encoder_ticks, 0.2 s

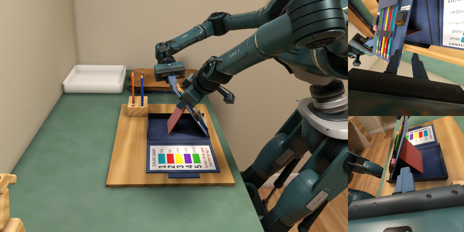R joints 70 51 -90 85 -33 63 -89, 455 -123 119, -19 87 -44, 98 17 -10, 0. L joints 117 45 -137 122 72 -10 58, 444 75 156, 33 -66 -67, 57 71 -41, 28. Torso joints 374. Base. Camera 546 1025 545, -7 -91 -42, -100 6 3
2847,2624,1028,3010,1671,2762,1036,0,3374,2561,487,3431,2865,1930,2703,28,374,0,0,2048

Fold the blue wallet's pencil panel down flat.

2847,2631,1026,3022,1662,2747,1037,0,3347,2551,520,3425,2842,1913,2726,28,374,0,0,2048
